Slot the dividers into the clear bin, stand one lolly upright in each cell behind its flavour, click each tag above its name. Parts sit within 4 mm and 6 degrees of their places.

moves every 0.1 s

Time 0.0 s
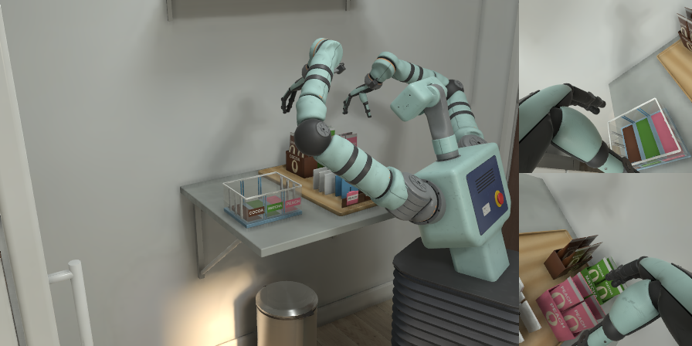C520 R583615722500600500425500566081t513490603i518589604m503590605e668598726 L525593640500600500575500434081t513510603i518411604m503410605e528592566

R501498499 L501498499
R501496499 L502496498
R502490498e500492498 L503490497e504490497
R503482497501500501500e502484496 L503483497501500501500e507480493
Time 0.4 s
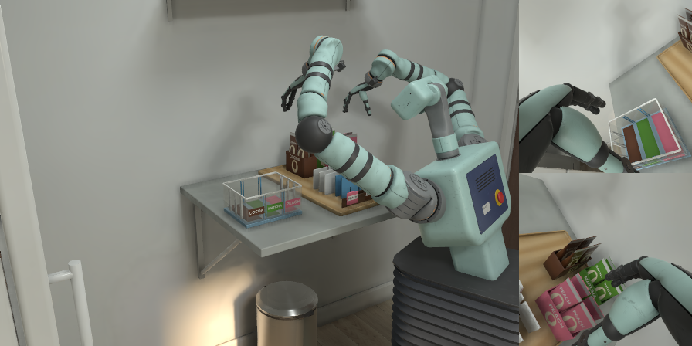C520 R583612722500600500425500566081t513490603i518589604m503590605e668596725 L526590640500600500575500434081t513510603i518411604m503410605e529590565

R504476496e503477495 L504476496e508474493
R503474497e501474494 L503474497e508472495
R501471499e500472493 L501471499e509470497
R500474500e500474493 L500474500e508473498
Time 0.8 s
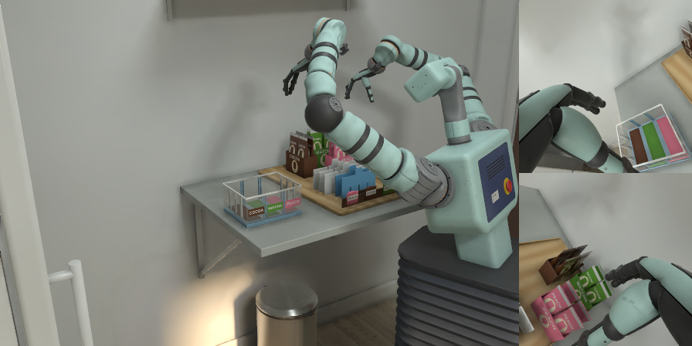C520 R584599721499600501425499566081t513490603i518589604m503590605e670584722 L527577639499600501575501434081t513510603i518411604m503410605e534576562

R499479501e500477494 L500478500e506477498
R500481500e501479495 L500481500e505479498
R501480499e501479495 L500480500e505479498
R501479499e500479495 L501480499e504479499
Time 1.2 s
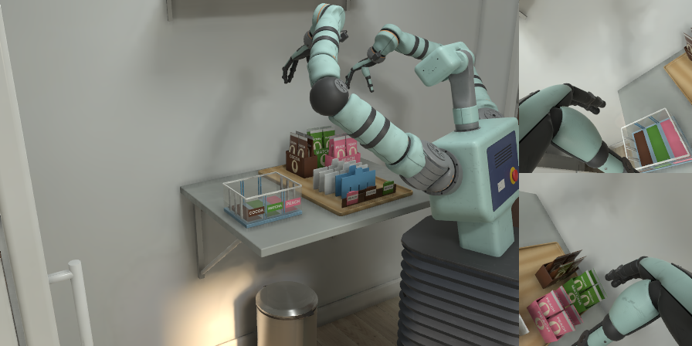C520 R584591721500600500425500566081t513490603i518589604m503590605e671574719 L526569639500600501575501434081t513510603i518411604m503410605e537566561

R500480499e500478495 L501480499e504479499
R500480500e500478495 L500480500e504479499
R500480500e500478495 L500480500e505479500
R500481500e499479495 L500480500e505479500
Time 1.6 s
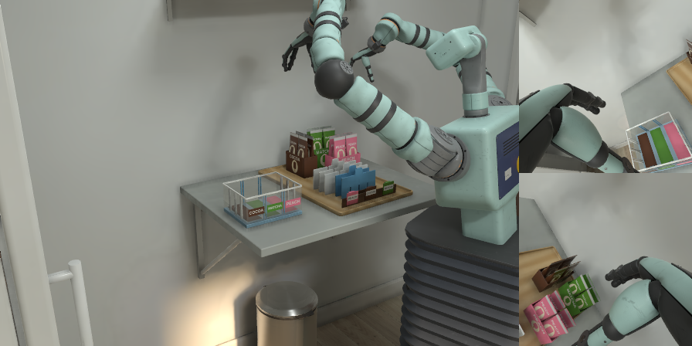C520 R584582721500600500425500566081t513490603i518589604m503590605e672564717 L526560639499600501575501434081t513510603i518411604m503410605e539556560

R500482500e499480496 L500482500e504481500
R500481500500500500500e499480496 L500482500e503481501
R500483500e499480496 L499483500500500500500e503481501
R500487500e499482497 L499487500e502482500
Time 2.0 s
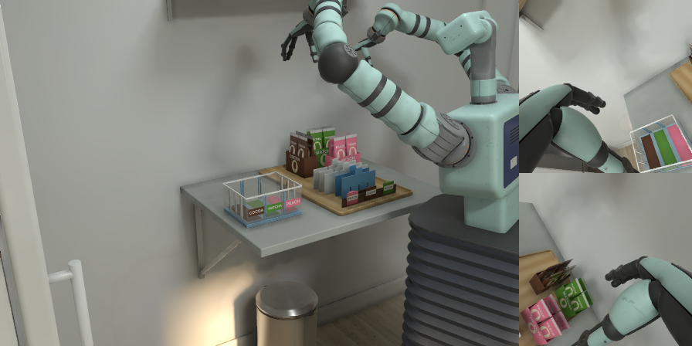C520 R583575722500600500425500566081t513490603i518589604m503590605e672554715 L526553640500600500575501434081t513510603i518411604m503410605e541547559

R500493500500500500500e499490499 L500493500e500490501
R500498500e498497500 L500497500500500500500
hold
R500498500 L500498500
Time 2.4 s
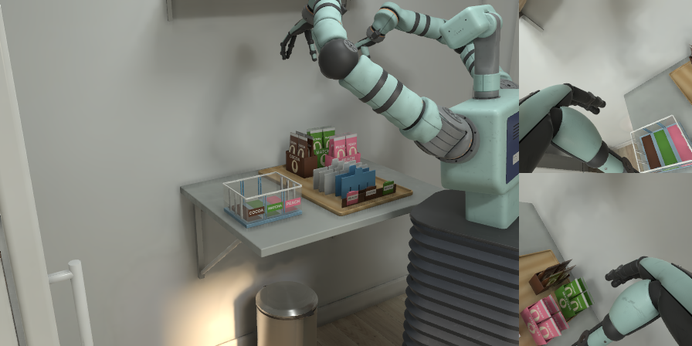C520 R583575722500600500425500566081t513490603i518589604m503590605e672552714 L525553640500600500575500434081t513510603i518411604m503410605e541544559

R501497499500500500500 L502498499500500500500
L503497498
hold
hold
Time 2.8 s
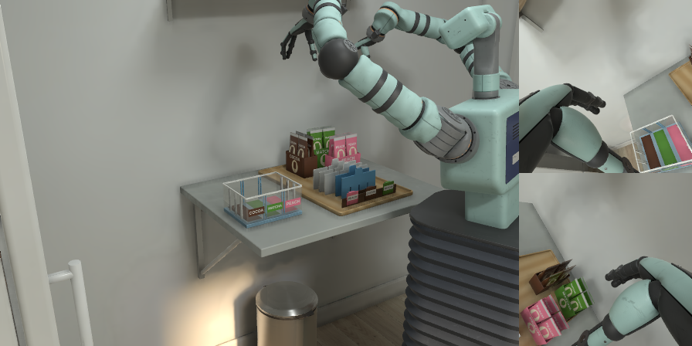C520 R583575722500600500425500566081t513490603i518589604m503590605e672552714 L526553640500600500575500434081t513510603i518411604m503410605e541544559

Li501500500m501500500
Li502500500
Lm502500500
L501498499
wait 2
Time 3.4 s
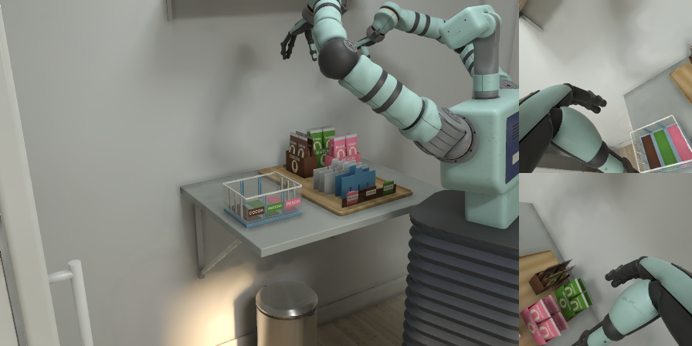C520 R583575722500600500425500566081t513490603i518589604m503590605e672552714 L525553640500600500575500434081t513510603i520411604m505411605e541544559

hold
R503498499 L503504502
R505498499 L505511506500501500500t500498501i500505501m500503500
R507498500500501500500 L508521511500502500500t500492501i500511501m500508500
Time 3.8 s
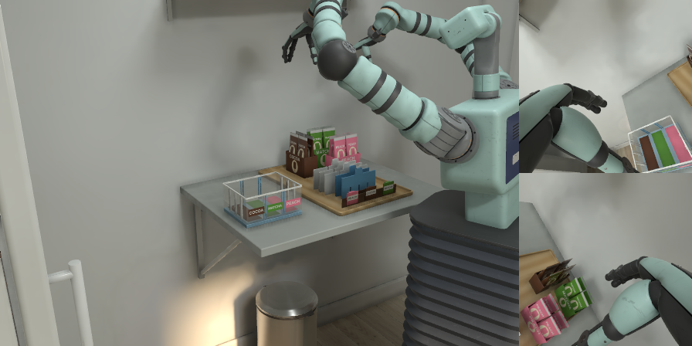C520 R584575722500600500425500566081t513490603i518589604m503590605e673552714 L526555642500600500575500434081t513510603i520412605m506411605e541545559

R509498500 L511531516500502500500t500488501i500514501m500512500
R510499500 L515537521501503500500t500488501i500512500m500512500
R510499500500501500500 L517539524501504501500i500511500m500512500
R510498499 L517538526501504501500t500494499i500511500m500512500
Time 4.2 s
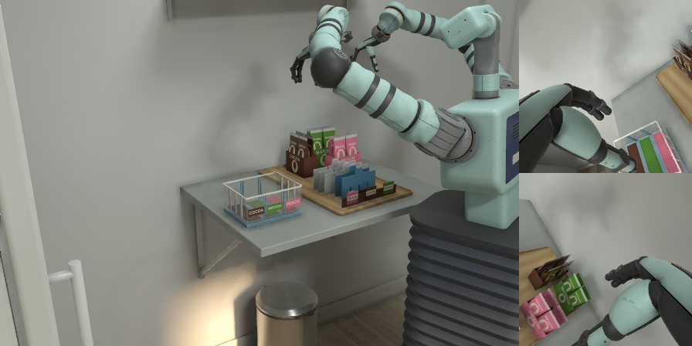C520 R588575723500600500426500567081t513490603i518589604m503590605e677552715 L531572651499600500572501430058t513497606i520428605m505425605e537550564

R510498499500501500500 L519536528501504500500t500497498i500511500m500512500
R509498500 L519536528501504500500t500494499i500512500m500512500
R509498500500501500500 L519536528501504500500t500490500i500512500m500512500
R510499499 L519535528501504500500t500489500i500506500m500511500
